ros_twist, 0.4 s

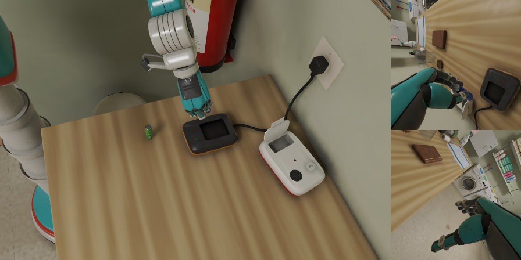R 317 58 252, 0 0 -100, 100 0 0, 63, tips 10 -8 81, 14 69 82, 3 70 83, -8 70 80, -19 69 68. L 255 411 170, -14 41 -90, -96 16 23, 8, tips 11 -22 82, 14 -40 83, 1 -40 83, -7 -27 44, -14 -26 40. Camera 570 260 678, -45 22 -86, 33 94 7

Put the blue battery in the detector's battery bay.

right_twist: {linear: {x: 0.000, y: 0.000, z: 0.000}, angular: {x: 0.00, y: 0.00, z: 0.00}}
right_gripper: {position: 0.063}
right_thumb: {thumb_x: 0.000, thumb_y: 0.000, thumb_z: 0.000}
right_index: {index_x: 0.000, index_y: 0.000, index_z: 0.000}
right_middle: {middle_x: 0.000, middle_y: 0.000, middle_z: 0.000}
right_ring: {ring_x: 0.000, ring_y: 0.000, ring_z: 0.000}
right_little: {little_x: 0.000, little_y: 0.000, little_z: 0.000}
left_twist: {linear: {x: 0.083, y: 0.202, z: -0.049}, angular: {x: 0.51, y: -0.20, z: 0.64}}
left_gripper: {position: 0.000}
left_thumb: {thumb_x: 0.000, thumb_y: 0.000, thumb_z: 0.000}
left_index: {index_x: 0.000, index_y: 0.000, index_z: 0.000}
left_middle: {middle_x: 0.000, middle_y: 0.000, middle_z: 0.000}
left_ring: {ring_x: 0.000, ring_y: 0.000, ring_z: 0.000}
left_little: {little_x: 0.000, little_y: 0.000, little_z: 0.000}
